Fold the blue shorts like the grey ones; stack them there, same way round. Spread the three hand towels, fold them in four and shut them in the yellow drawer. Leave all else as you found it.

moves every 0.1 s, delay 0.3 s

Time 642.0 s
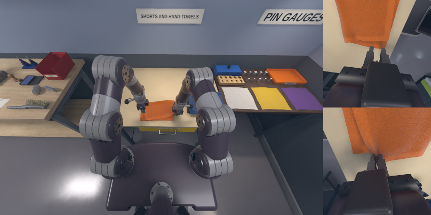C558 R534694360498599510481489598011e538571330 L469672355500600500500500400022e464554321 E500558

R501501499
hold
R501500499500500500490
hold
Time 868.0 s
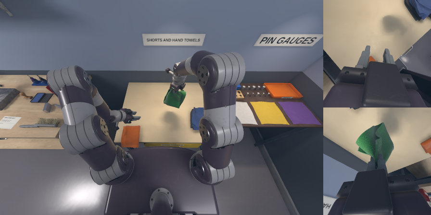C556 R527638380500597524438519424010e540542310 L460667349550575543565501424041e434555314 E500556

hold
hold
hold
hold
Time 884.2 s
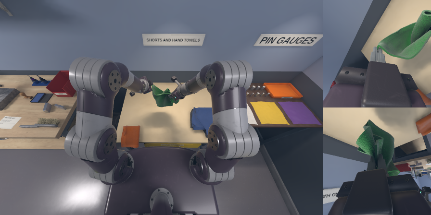C556 R519647377458580542441511420010e546546309 L482632391515568572537563432002e464542304 E500556

R497502498503499505500 L508481494498509507500
R496502498502499505500 L510482494498509507500
R496502498502498506500 L510484494497509507500
R497503498502498506500 L511485493497509507500
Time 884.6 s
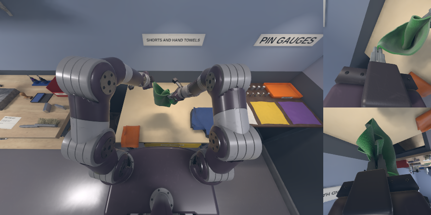C556 R517648377452576544442509419010e547549309 L485623390516572568522564427002e463538299 E500556

R497503498503499505500 L512486493497509506500
R496503498502499505500 L513486492497509506500
R496502497502499505500 L514487491497510507500
R497502498502498505500 L515488491497511508500
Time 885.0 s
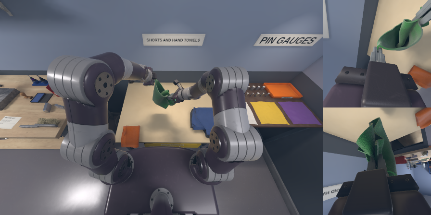C556 R516650377445571545443508418010e548552310 L489617387517576563506563423002e463535295 E500556

R497502498503498505500 L517488491496511507500
R497503498503499505500 L518489490496511507500
R497503498502499505500 L519490490496512508500
R496503498502498505500 L519491489497512508500
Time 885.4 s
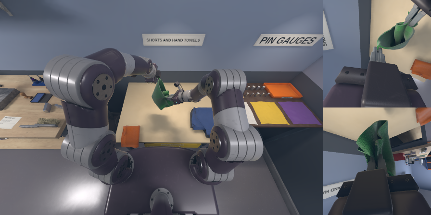C556 R515651377440565547444507418010e549554312 L495612384518580557488559420002e465534293 E500556

R496503498502498505500 L520491489497512508500
R497502498502499505500 L517494490496512508500
R498501498501499504500 L513495493496510508500
L507497496497506505500
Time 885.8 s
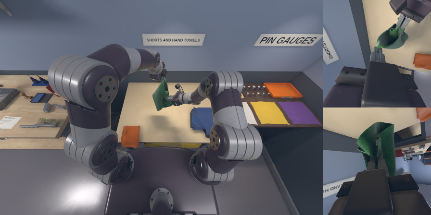C556 R513653376435559548445507417010e550558314 L503608380517585550468552421002e467534292 E500556

L502499498499502502500
R499499498
hold
hold
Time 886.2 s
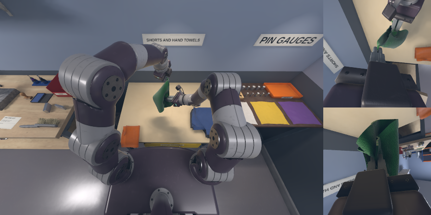C556 R512653376432556548445506416010e551560315 L508606378515589543454545423002e469534293 E500556

hold
R499499499
hold
hold
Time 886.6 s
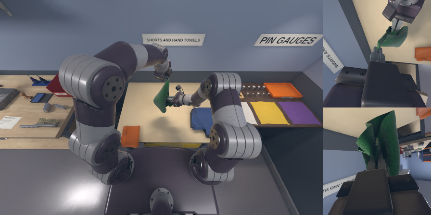C556 R512653376432556548445506416010e551560315 L508606378515589544454545423002e470534294 E500556

hold
hold
hold
hold
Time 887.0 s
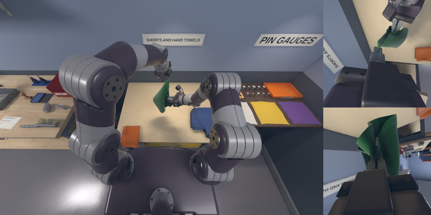C556 R512653376432556548445506416010e551560315 L508606378515589544454545423002e470534294 E500556

hold
hold
hold
L500497498
